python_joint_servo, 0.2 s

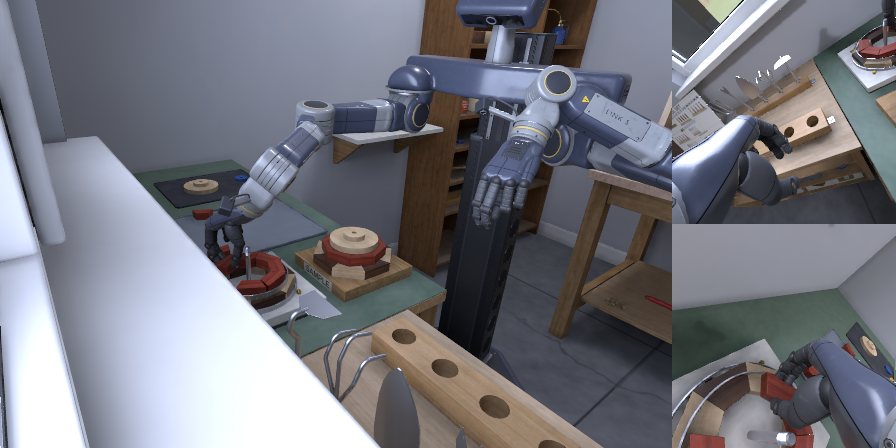R joints 9 89 -97 36 59 -93 103, 676 -233 80, 0 0 -100, 24 -97 0, 22, tips 14 28 124, 23 64 126, 5 65 125, -10 43 56, -22 42 51. L joints 59 94 -58 124 77 -97 61, 412 192 235, 0 0 -100, -100 0 0, 30, tips 15 -24 124, 24 -69 125, 7 -70 125, -10 -40 66, -22 -39 59. Torso joints 480. Base. Camera 1125 443 533, -69 -59 -42, -66 75 4
right.servo_j([0.164, 1.552, -1.696, 0.631, 1.029, -1.627, 1.803])
right.gripper.move(0.022)
right.move_thumb(0.014, 0.028, 0.124)
right.move_index(0.023, 0.064, 0.126)
right.move_middle(0.005, 0.065, 0.125)
right.move_ring(-0.010, 0.043, 0.056)
right.move_little(-0.022, 0.042, 0.051)
left.servo_j([1.029, 1.640, -1.019, 2.159, 1.349, -1.701, 1.059])
left.gripper.move(0.030)
left.move_thumb(0.015, -0.024, 0.124)
left.move_index(0.024, -0.069, 0.125)
left.move_middle(0.007, -0.070, 0.125)
left.move_ring(-0.010, -0.040, 0.066)
left.move_little(-0.022, -0.039, 0.059)
torso.move(0.480)
base.move(0.000, 0.000, 0.000)

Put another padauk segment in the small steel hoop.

right.servo_j([0.144, 1.547, -1.689, 0.593, 1.030, -1.656, 1.836])
right.gripper.move(0.007)
right.move_thumb(0.015, 0.038, 0.122)
right.move_index(0.023, 0.058, 0.125)
right.move_middle(0.005, 0.060, 0.124)
right.move_ring(-0.011, 0.042, 0.056)
right.move_little(-0.021, 0.041, 0.051)
left.move_thumb(0.015, -0.025, 0.124)
left.move_little(-0.021, -0.039, 0.059)
